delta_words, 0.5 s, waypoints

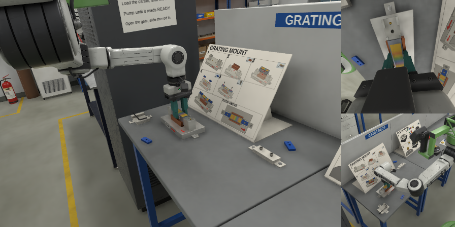R -6 389 840, 1 100 0, 89 -1 45, 30. Base. Camera 447, -5 42 91, 99 11 0

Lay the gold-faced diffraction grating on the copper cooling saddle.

R near 1 tipaway 0 open 14 B500500500
